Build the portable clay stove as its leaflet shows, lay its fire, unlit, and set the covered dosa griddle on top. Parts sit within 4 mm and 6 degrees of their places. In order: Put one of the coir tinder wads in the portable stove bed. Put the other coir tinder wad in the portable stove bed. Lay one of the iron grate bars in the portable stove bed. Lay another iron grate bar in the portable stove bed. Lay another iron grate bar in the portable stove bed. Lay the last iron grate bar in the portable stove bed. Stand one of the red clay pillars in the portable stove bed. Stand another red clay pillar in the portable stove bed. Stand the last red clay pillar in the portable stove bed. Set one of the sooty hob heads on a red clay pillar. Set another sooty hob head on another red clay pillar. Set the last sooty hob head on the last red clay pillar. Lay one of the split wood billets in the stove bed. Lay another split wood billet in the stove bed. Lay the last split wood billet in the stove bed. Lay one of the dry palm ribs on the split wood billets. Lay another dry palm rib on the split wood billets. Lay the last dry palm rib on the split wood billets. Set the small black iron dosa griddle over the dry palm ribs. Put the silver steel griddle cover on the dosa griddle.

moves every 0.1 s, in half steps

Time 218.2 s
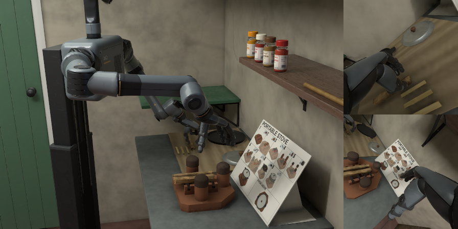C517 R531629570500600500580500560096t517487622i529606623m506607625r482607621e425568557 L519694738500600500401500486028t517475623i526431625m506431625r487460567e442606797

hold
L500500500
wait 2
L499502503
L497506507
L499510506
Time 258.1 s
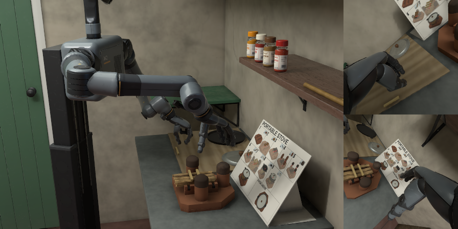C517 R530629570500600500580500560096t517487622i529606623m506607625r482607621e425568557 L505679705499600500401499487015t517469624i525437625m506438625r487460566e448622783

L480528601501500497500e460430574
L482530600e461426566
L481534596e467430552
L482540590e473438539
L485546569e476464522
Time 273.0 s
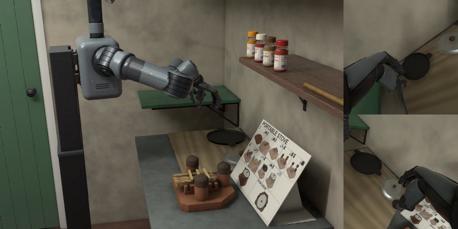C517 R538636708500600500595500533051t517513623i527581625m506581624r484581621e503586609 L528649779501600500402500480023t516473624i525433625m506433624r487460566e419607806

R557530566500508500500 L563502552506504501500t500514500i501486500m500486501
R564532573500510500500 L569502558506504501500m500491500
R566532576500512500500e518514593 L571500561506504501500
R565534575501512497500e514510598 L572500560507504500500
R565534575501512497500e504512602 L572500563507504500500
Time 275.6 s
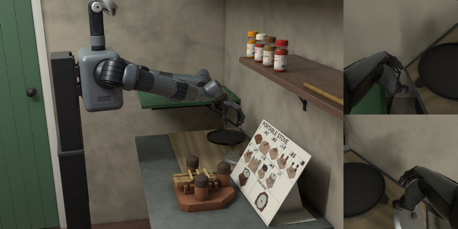C517 R573671748500600500599500513051t517513623i527581625m506581624r484581621e501605668 L564671810499599510401500487051t516487624i527419625m506419625r487460566e451614795

R499536498e500538500 L500536500e500538500
R500534500e500536500 L502534499e500536500
R500534500e502536499 L502534499e499536503
R500540500e500540500 L499538498e498540501
R500540500e498540501 L500540500e500542500
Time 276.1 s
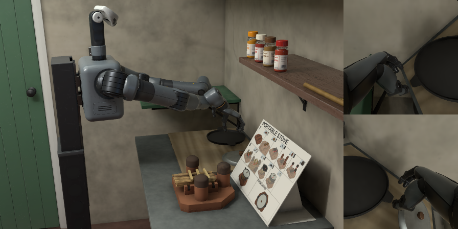C517 R573682748500600500599500513051t517513623i527581625m506581624r484581621e501616668 L564682810499599510401500487051t516487624i527419625m506419625r487460566e451624795

R500538500e500540500 L500540500e500540500
R500536500e502538499 L500538500e498540501
R499540498e500540500 L500538500e498540501
R499540498e500540500 L498538501e498540501
R500534500e502536499 L499534498e499538503
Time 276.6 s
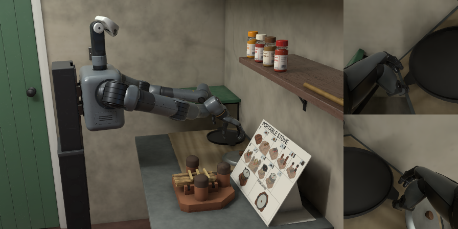C517 R573691748500600500599500513051t517513623i527581625m506581624r484581621e501627668 L564692810499599510401500487051t516487624i527419625m506419625r487460566e451635795

R500522500e505530497 L500524500e498534504
R500510500e503518498 L500510500
hold
hold
hold
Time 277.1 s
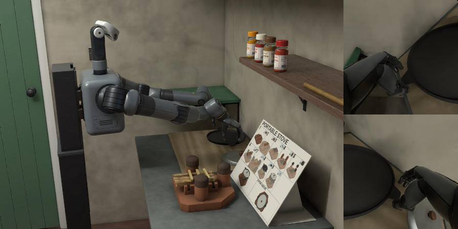C517 R573694748500600500599500513051t517513623i527581625m506581624r484581621e502631668 L564694810499599510401500487051t516487624i527419625m506419625r487460566e451640795

hold
Rt500498500i500502500m500501500r500501500
R499504498t500496500i500504500m500504500r500504500 L500504500
R499508498498500501500 L500508500
R501510497 L500510500
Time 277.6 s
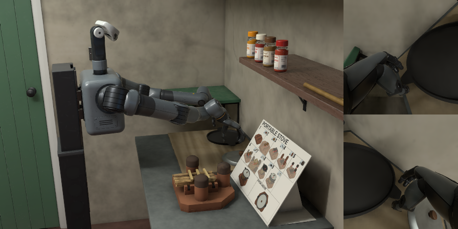C517 R573695748500600499599500513058t517510623i527584625m506584624r484584621e501631668 L564696810499599510401500487051t516487624i527419625m506419625r487460566e451640795

R502510496 L501510502
R502510496 L501512502502500499500
R502510499 L502510499
R500510500 L499512498
R497510499 L499512498
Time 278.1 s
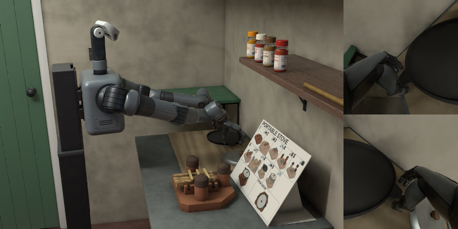C517 R574698747500600499599500513058t517509623i527584625m506585624r484585621e500632669 L564699810499599511401500487051t516487624i527419625m506419625r487460566e451641794

R498510501 L500512500
R500510500 L500510500
R500510500 L500508500
R499508498 L500508500
R499506498 L500506500
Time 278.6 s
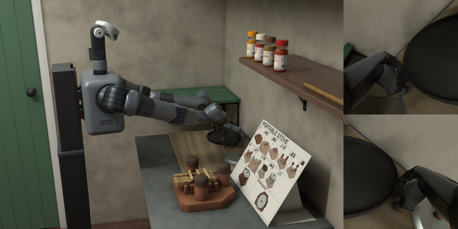C517 R573701748500600499599500513058t517509623i527584625m506585624r484585621e499633670 L564701810499599511401500487051t516487624i527420625m506419625r487460566e452642793

R500506500
R500506500
R500506500
R500500500 L500500500
hold
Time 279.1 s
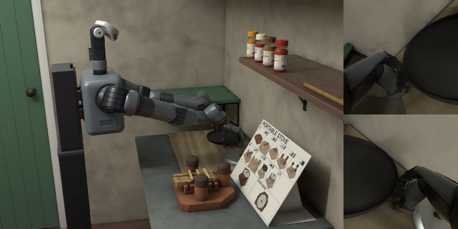C517 R573701748500600499599500513059t517509623i527584625m506585624r484585621e499634670 L564701810499599511401501487051t516487624i527419625m506419625r487460566e452642793

hold
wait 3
R500498500t500506500i500496500m500496500r500496500 Lt500494500i500505500m500505500
R498496501i500495500m500495500r500495500 Lt500493500
Rt500506500i500495500m500495500r500495500 Li500505500m500505500
Rt500504500i500495500m500495500r500495500 Lt500495500i500505500m500505500
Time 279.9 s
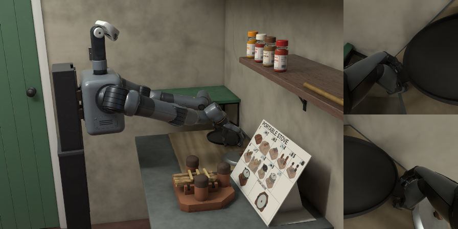C517 R573701748500600499599500513047t517515623i526579625m506580624r484580621e499633670 L564701810499599511401501487040t516480624i526424625m506425625r487460566e452642793

Rt500504500i500495500m500495500r500495500 Lt500495500i499505500m500505500
Ri500495500m500495500r500495500 Li500501500m500505500
Rt500503500i500501500m500495500r500495500 Lt500500499m500505500
Rt500503500i500501500m500495500r500495500 Lm500505500
Rt500504500m500495500r500495500 Lt501498500i500502500m500501500
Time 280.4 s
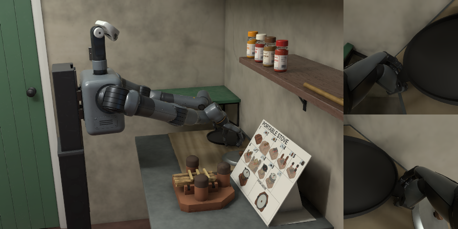C517 R573701748500600499599500513039t517520623i526578625m506572624r485572621e499633670 L564701810499599511401501487035t516479623i526425625m506431625r487460566e452642793

Rt500504500m500495500r500495500 Lt502485498i499507499m500505498r500500499
Rt500504500m500501500r500495500 Lt503474493i499513497m500510496r500500497
Rt500501500m500501500r500495500 Lt503467489i499517496m500514494
Rt500508499i500494500m500496499r500501500 Lt504469489r500500497
Rt502519495i499488498m500491498r500502500 Li499517496m500515494r500500497
